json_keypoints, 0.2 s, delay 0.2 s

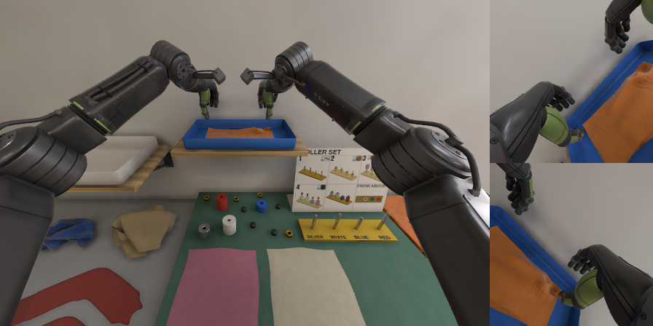R 713 -69 458, 37 0 -93, 91 22 36, 50, tips 15 15 124, 21 79 125, 4 80 125, -13 80 122, -28 82 109. L 708 120 461, 38 0 -92, -89 27 -37, 50, tips 15 -14 124, 21 -79 125, 4 -79 125, -13 -80 122, -28 -82 110. Base. Head 0 32. Camera 113 0 612, 85 0 -52, 0 -100 0
{"right": {"points": [667.6, -69.0, 569.3, 681.0, -76.9, 445.3, 744.1, -61.8, 470.7], "thumb": [15.0, 14.6, 124.3], "index": [21.2, 79.0, 125.1], "middle": [4.1, 79.5, 125.3], "ring": [-12.6, 79.5, 121.8], "little": [-27.8, 81.8, 109.5]}, "left": {"points": [662.3, 120.1, 572.3, 677.2, 129.1, 448.6, 739.4, 110.6, 474.4], "thumb": [14.9, -14.4, 124.1], "index": [21.0, -79.2, 125.3], "middle": [4.0, -79.3, 125.0], "ring": [-12.9, -79.6, 121.9], "little": [-27.7, -81.6, 109.5]}, "base": [0.0, 0.0, 0.000], "head": [0.003, 0.550]}

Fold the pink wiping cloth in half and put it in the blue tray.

{"right": {"points": [639.6, -67.4, 569.5, 646.1, -76.3, 443.9, 717.0, -59.5, 470.2], "thumb": [14.9, 10.4, 124.3], "index": [21.2, 83.2, 125.1], "middle": [4.1, 83.5, 125.3], "ring": [-12.6, 83.8, 121.8], "little": [-27.9, 85.8, 109.5]}, "left": {"points": [634.3, 121.5, 573.4, 642.6, 131.5, 447.9, 712.3, 110.9, 474.8], "thumb": [14.9, -10.4, 124.1], "index": [21.0, -83.2, 125.3], "middle": [4.0, -83.3, 125.0], "ring": [-12.9, -83.6, 121.9], "little": [-27.7, -85.6, 109.5]}, "head": [0.006, 0.551]}
